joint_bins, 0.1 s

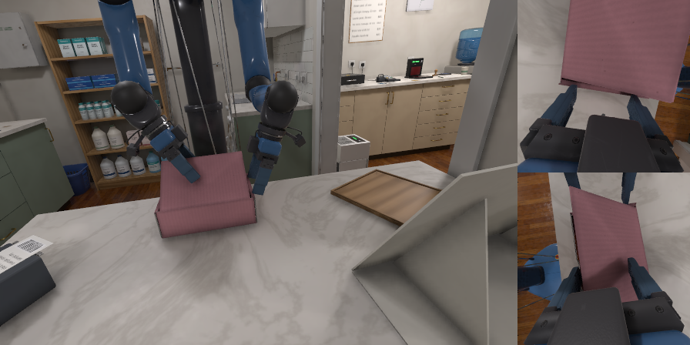R joints -12 11 95 29 -94 -75, 503 -14 125, 7 51 -86, 100 1 9, 80. L joints 0 15 85 21 -99 -87, 525 140 81, 0 -36 -93, -100 0 -1, 88. Torso joints 831. Base. Camera 1132 72 378, -91 12 -41, 16 98 -8

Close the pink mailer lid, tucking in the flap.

128 124 129 127 134 125 216 128 128 128 128 128 128 239 128 128 128 128
